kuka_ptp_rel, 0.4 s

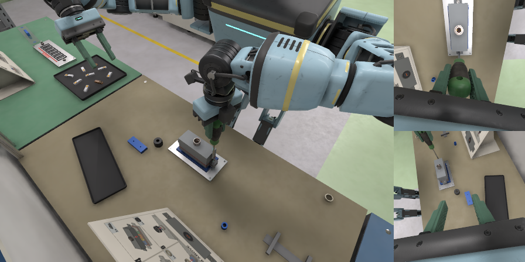R joints 107 59 -60 93 120 -88 -45, 503 -261 1166, 6 66 -75, 100 -9 1, 49. L joints 133 29 -101 109 108 -83 -28, 428 92 1057, 0 0 -100, -96 27 0, 33. Torso joints 449. Base. Camera 731 288 1504, -47 -41 -78, -65 76 -1

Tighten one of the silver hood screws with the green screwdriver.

L: PTP_REL {A1 4.91, A2 -1.29, A3 -5.91, A4 -0.30, A5 3.20, A6 4.62, A7 48.06}
L: GRIP(0.4)
